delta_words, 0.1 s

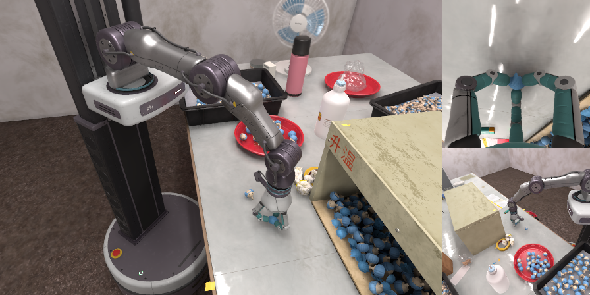R 137 632 450, 1 100 -1, 100 -1 -4, 19, tips 0 -17 110, 14 8 111, -14 8 111. Camera 646, 0 64 77, 100 1 0

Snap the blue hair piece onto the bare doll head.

R left 6 up 23 away 9 tipnear 2 cw 10 tipright 3 close 4t500501500i498499499m502499499
